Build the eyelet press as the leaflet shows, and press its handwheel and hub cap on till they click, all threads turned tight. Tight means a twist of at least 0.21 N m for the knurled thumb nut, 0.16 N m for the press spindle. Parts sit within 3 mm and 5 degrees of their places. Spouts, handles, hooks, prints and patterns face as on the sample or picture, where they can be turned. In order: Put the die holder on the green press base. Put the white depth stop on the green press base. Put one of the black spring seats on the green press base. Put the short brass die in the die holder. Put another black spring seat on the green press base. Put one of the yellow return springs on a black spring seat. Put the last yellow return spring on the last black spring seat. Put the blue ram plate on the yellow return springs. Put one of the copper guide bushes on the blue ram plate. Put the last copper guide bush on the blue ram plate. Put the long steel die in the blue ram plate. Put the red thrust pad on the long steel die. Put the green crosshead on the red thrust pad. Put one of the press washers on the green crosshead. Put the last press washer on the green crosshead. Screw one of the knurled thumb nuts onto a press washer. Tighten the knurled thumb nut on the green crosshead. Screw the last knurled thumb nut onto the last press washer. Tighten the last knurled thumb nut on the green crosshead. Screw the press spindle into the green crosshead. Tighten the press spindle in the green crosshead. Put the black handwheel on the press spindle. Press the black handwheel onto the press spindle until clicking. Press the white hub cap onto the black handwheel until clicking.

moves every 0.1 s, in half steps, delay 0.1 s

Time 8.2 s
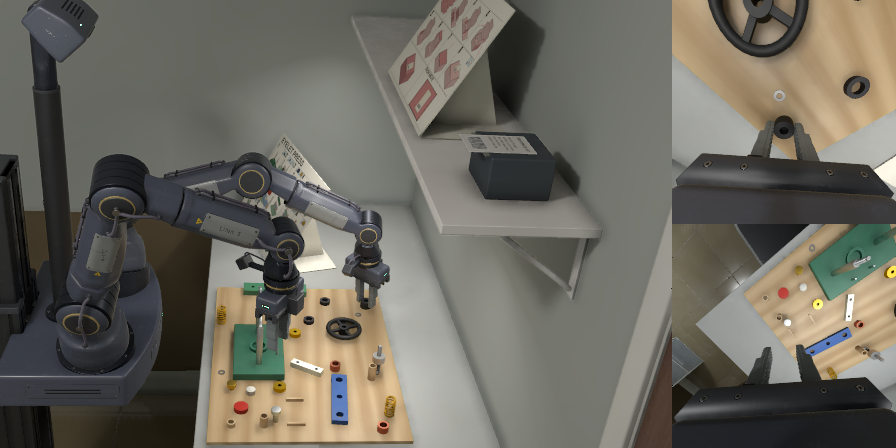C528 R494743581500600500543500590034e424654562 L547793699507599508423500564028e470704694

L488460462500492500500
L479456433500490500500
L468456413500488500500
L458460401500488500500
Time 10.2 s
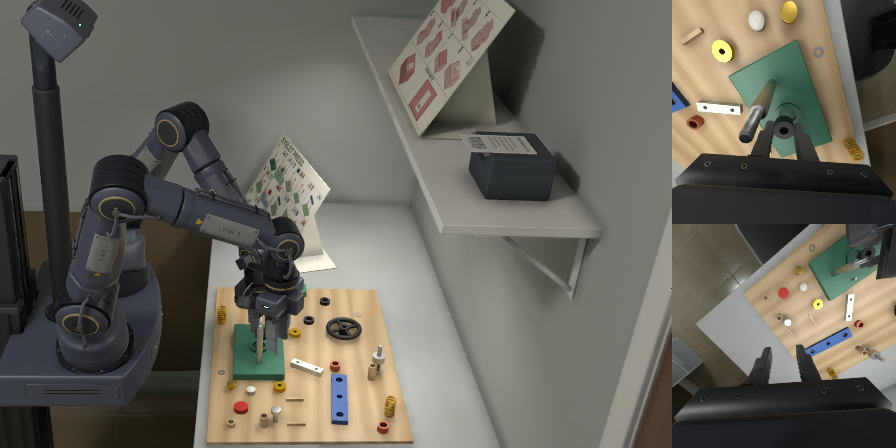C528 R494743581500600500543500590034e425654562 L482781640505599510409500542028e434664660

hold
hold
hold
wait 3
L499498502
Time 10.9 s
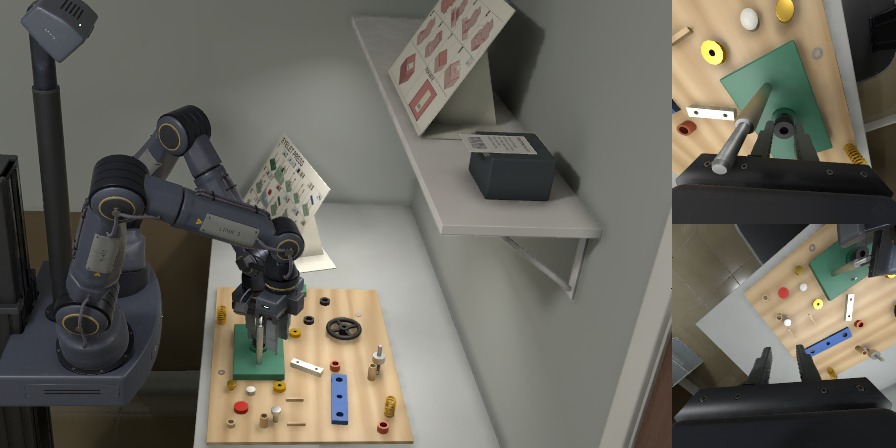C528 R494743581500600500543500590034e425654562 L481784640505599510409500542028e435665659

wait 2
L499504502
L499510504
L499512504
L497512503
L496510501
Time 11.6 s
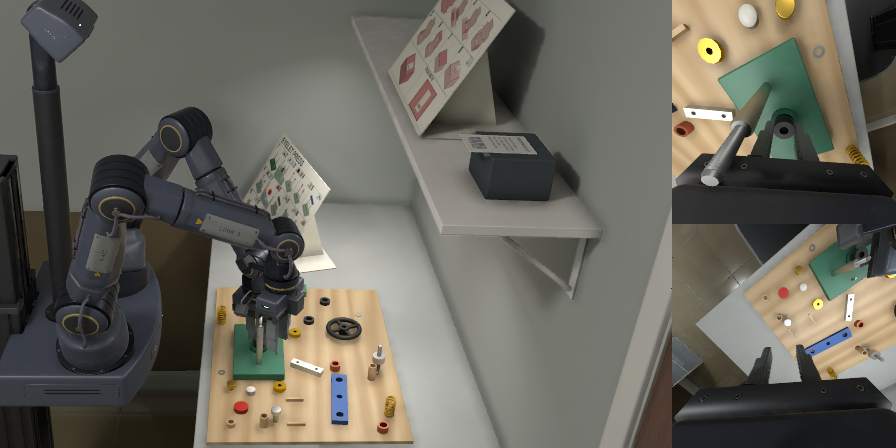C528 R494743581500600500543500590034e425654562 L482786641505599510409500542028e436666659

L498510500
hold
hold
hold
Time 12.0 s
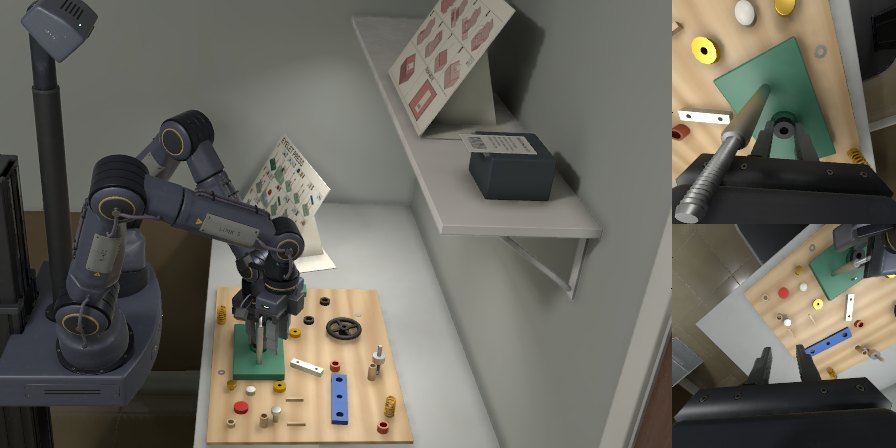C528 R494743581500600500543500590034e425654562 L482788641505599510409500542028e437667658

L497500503498500500510
L497500503500500500508
hold
L498500500500500500500
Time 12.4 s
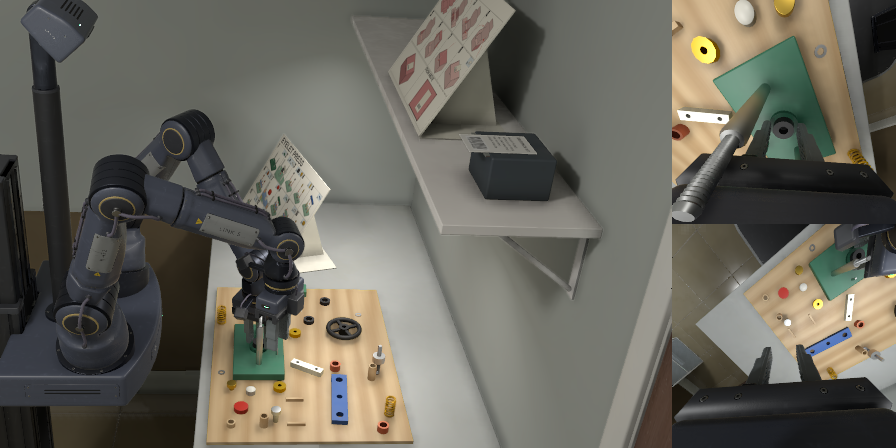C528 R494743581500600500543500590034e425654562 L481788641504599510409500542038e437667658

L498488500
L498470500
L498448500e482474525
L499430502
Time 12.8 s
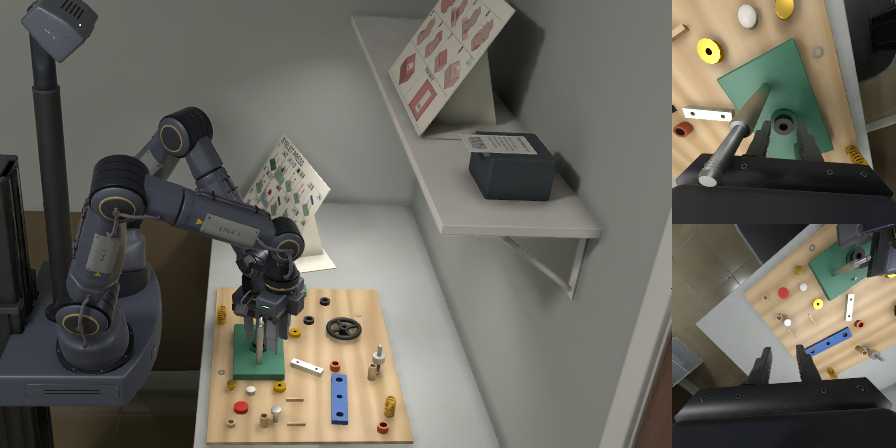C528 R494743581500600500543500590034e425654562 L481784641504599509409500542036e436666659

L500414502
L499404502
L498406509504500499500
L502410522511500495500
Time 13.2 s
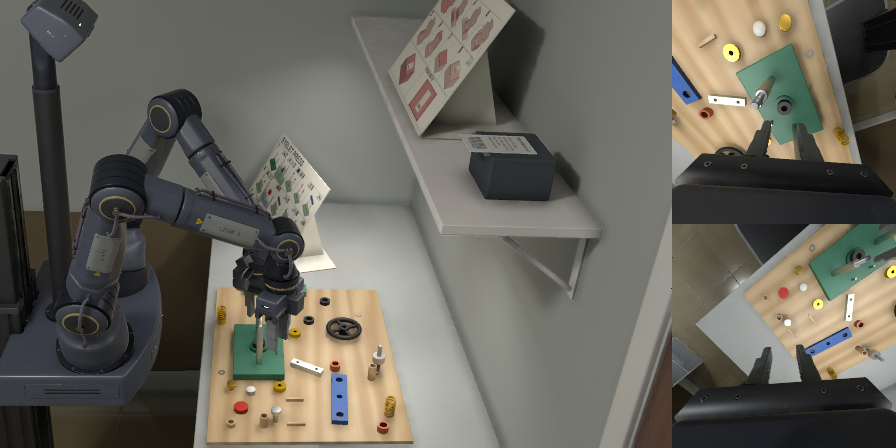C528 R494743581500600500543500590034e425654562 L481767641504599509409500542036e429659666

R500494506 L507420544516500492500
R502486514 L511434569518500491500
R508494533 L515448591519500493507
R516516554 L518462603519500493500
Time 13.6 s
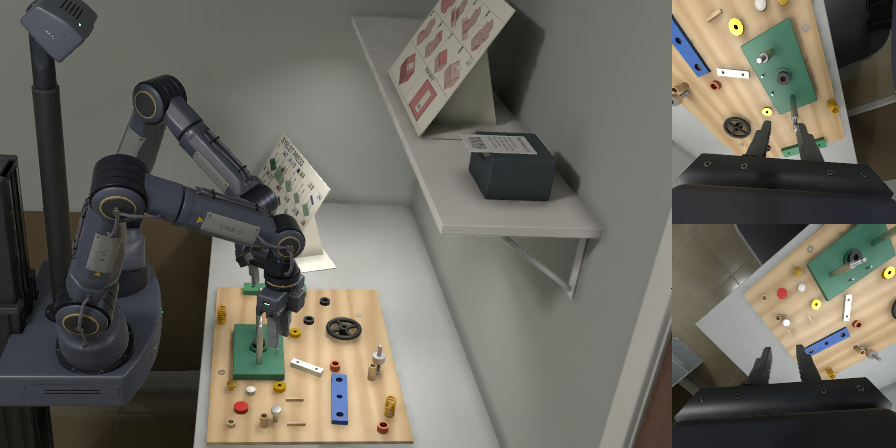C528 R495742583500600500543500590034e425654562 L483752651510598520409500542036e421653671

R523542573 L519472607520500491500
R525558582 L521482608520500491500
R526568584 L519488609520500491500
R525572582 L521496608518498491500
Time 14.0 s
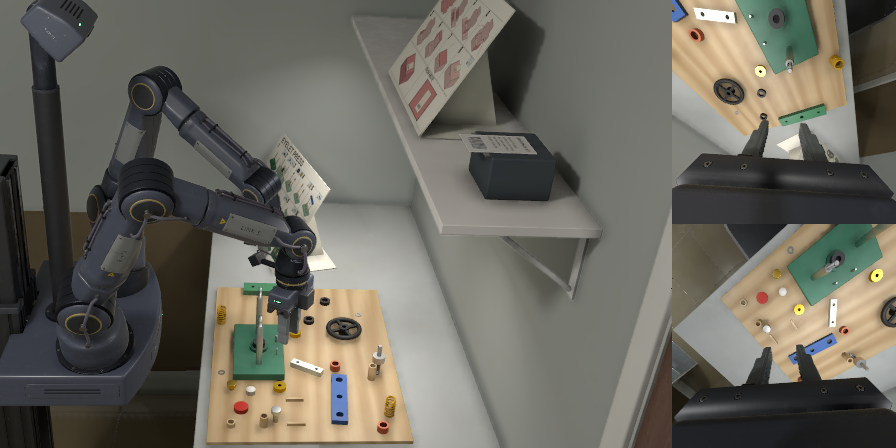C528 R500751597499600500543501590034e435656566 L488747673515593533409500542043e417651677

R525576580 L521502608518500491500
R526576578 L521508608518500491500
R523578575 L523516606520500491500
R523582573 L524522603520500491500
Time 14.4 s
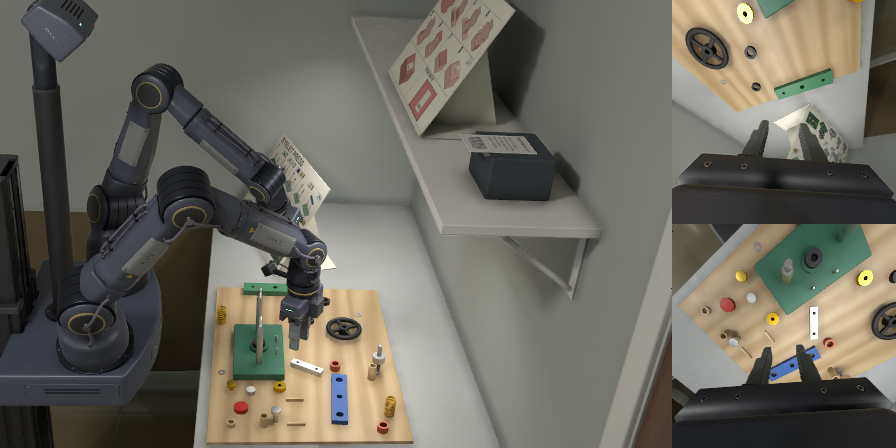C528 R505767614499600500543501590034e450663576 L493748695521587545409500542043e418650681

R521580565 L524530595518500491500
R517578558e553554544 L521536583518500491500
R513566542 L516536564518500491500
R506550523 L512530540516500492500
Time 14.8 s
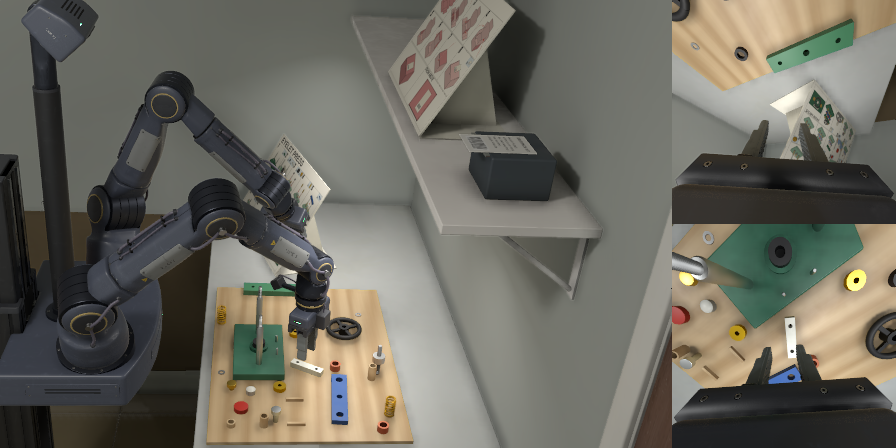C528 R510784627499600500543501590034e462674587 L498755714525579556409500542043e425654678

R502528510 L508518523511500493500
R499512502
L498500500
hold
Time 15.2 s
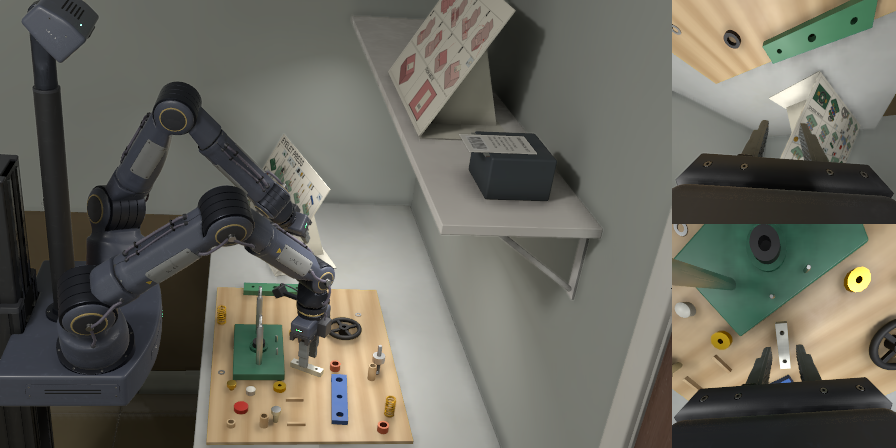C528 R510789629500600500543500590034e466678590 L500758718528574561409500542043e430658672

hold
hold
hold
L498500499
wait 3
R498508500
R498516500
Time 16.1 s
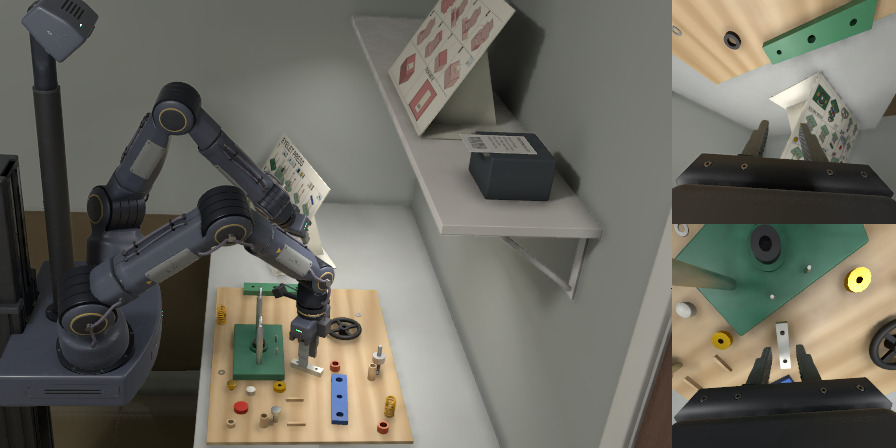C528 R510789628500600500543500590034e466678590 L499758717528574561409500542043e430658671

R498518499
R498516499500500498478
R498512500
R498506500
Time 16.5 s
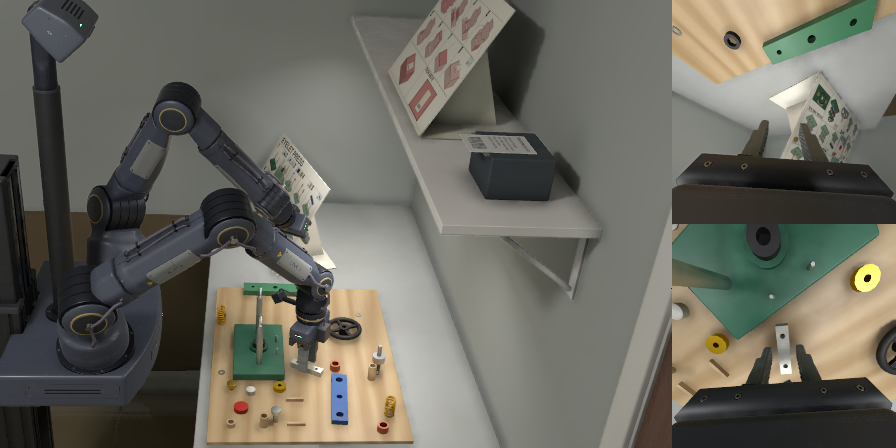C528 R510793628500600500543500590034e467680591 L499758717528574561409500542043e430658671

hold
hold
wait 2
R498490500
R498482500500498500500
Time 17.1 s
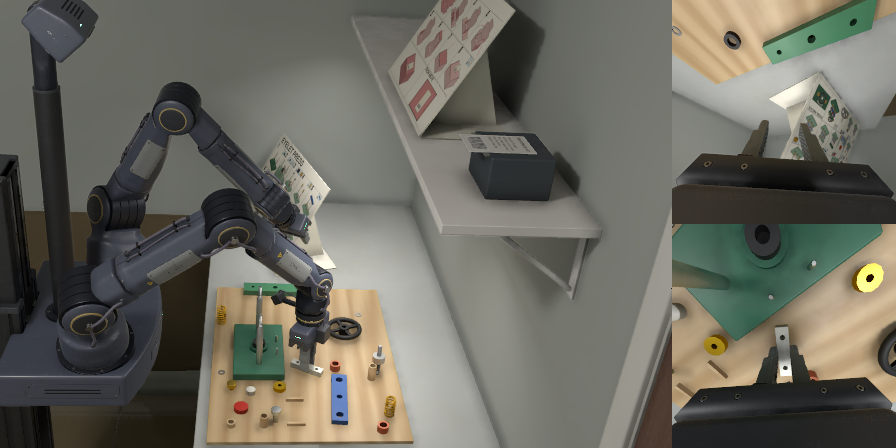C528 R510793628500600500543500590017e467680591 L499758717528574561409500542043e430658671

R498476500500484500500
R496478501500470500500
R496478501500462500500
R495476503500460500500
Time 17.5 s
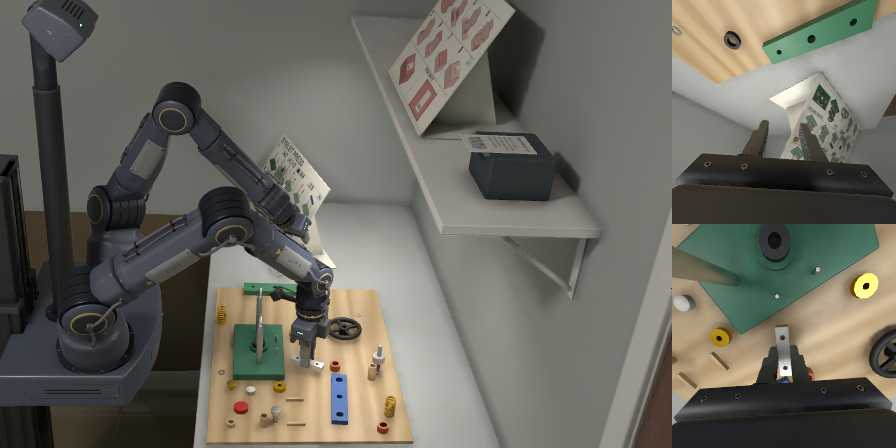C528 R510790628500600500533500594017e466679590 L499758717528574561409500542043e430658671

R495474503500460500500
R493472504500460500500
R489472505500460500500
R487472507500460500500
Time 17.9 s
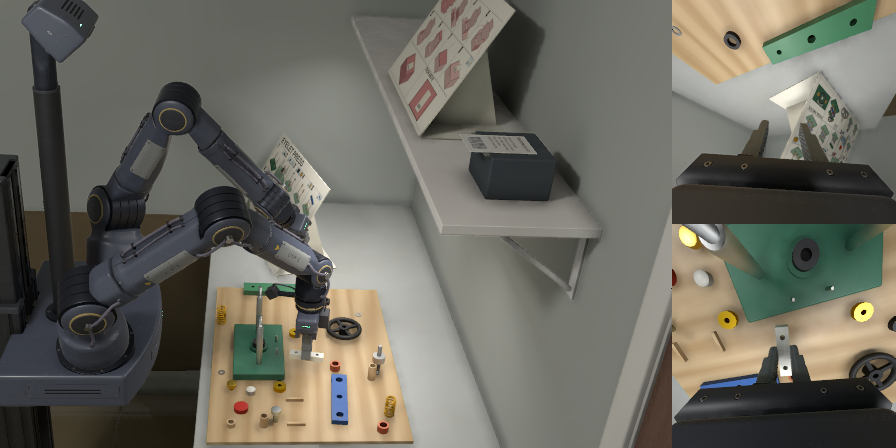C528 R509784629501600500502500600017e464676586 L499758717528574561409500542043e430658671

R484476510500460500500
R482476511500460500500
R480478511500458500500e498498486
R480480511500458500500
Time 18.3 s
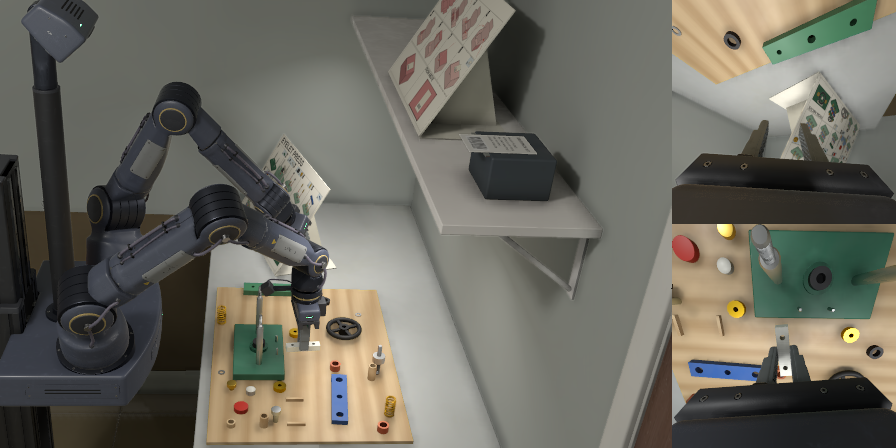C528 R507780631501600500477500597017e463675584 L499758717528574561409500542043e430658671

R479484514500462500500
R477486516500462500500
R477488516500460500500
R475492515500460500500
